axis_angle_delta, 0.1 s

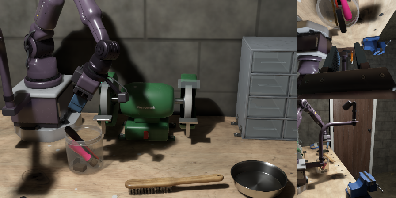R 200 -270 220, -51 9 -85, -4 -100 -9, 36. Camera 479 -1205 617, -8 92 -38, 100 8 -1

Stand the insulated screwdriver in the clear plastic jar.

position: 1.4 -0.9 2.4; rotation: 0.60 0.80 -0.03 0.2
